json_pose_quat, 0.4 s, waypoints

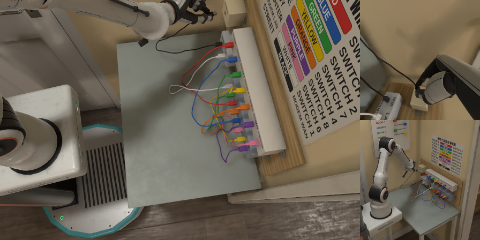R 677 302 242, 76 -4 -65, 14 99 10, 0, tips 15 54 176, 23 84 178, 9 64 89, -14 61 80, -32 59 72. Camera 451 -270 920, 7 32 -95, 97 -24 -1
{"arm": {"position": [0.677, 0.302, 0.242], "rotation": [0.420, 0.084, 0.903, 0.018], "gripper": 0.000, "thumb": [0.015, 0.054, 0.176], "index": [0.023, 0.084, 0.178], "middle": [0.009, 0.064, 0.089], "ring": [-0.014, 0.061, 0.080], "little": [-0.032, 0.059, 0.072]}}

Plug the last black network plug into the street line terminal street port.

{"arm": {"position": [0.693, 0.301, 0.242], "rotation": [0.419, 0.093, 0.903, 0.017], "thumb": [0.019, 0.063, 0.173], "index": [0.024, 0.075, 0.175], "ring": [-0.015, 0.061, 0.079], "little": [-0.031, 0.059, 0.072]}}
